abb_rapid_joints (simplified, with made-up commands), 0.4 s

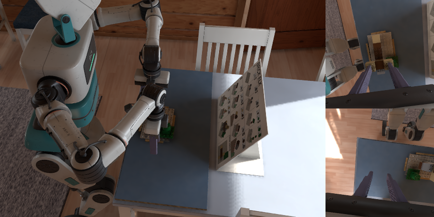R joints 101 58 -91 118 -81 94 67, 394 -244 189, 0 0 -100, 11 99 0, 45. L joints 98 11 -90 101 -82 90 -6, 375 -20 175, 0 0 -100, 99 -11 0, 55. Torso joints 303. Base. Camera 438 -1028 1224, -1 68 -73, 100 3 1
T_ROB_R: MoveAbsJ [101.0,57.7,-91.5,117.7,-81.4,94.4,66.7], v10, fine, tool0;
T_ROB_R: g_MoveTo 45.4;
T_ROB_L: MoveAbsJ [97.8,10.6,-89.9,100.6,-82.3,90.4,-6.4], v10, fine, tool0;
T_ROB_L: g_MoveTo 54.6;
Set_torso [303.5];
Set_base [0.0,0.0,0.0];

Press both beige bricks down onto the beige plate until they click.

T_ROB_R: MoveAbsJ [101.1,57.7,-91.4,117.7,-81.3,94.5,66.8], v10, fine, tool0;
T_ROB_L: MoveAbsJ [99.1,12.2,-88.4,101.1,-80.5,91.9,-7.2], v50, fine, tool0;
T_ROB_L: g_MoveTo 54.4;
